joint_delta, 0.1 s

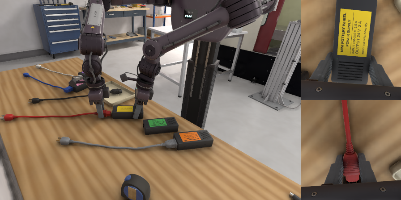R joints 87 34 -117 74 -61 9 8, 539 -229 19, -4 5 -100, -82 -57 0, 25. L joints 88 -3 -120 81 -47 -6 120, 450 -114 19, 15 -21 -97, -83 -56 0, 58. Torso joints 761. Base. Camera 1008 268 472, -75 -42 -50, -51 86 4

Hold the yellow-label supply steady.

R499500504511499493510475 L500500500499499501500490 B500500500
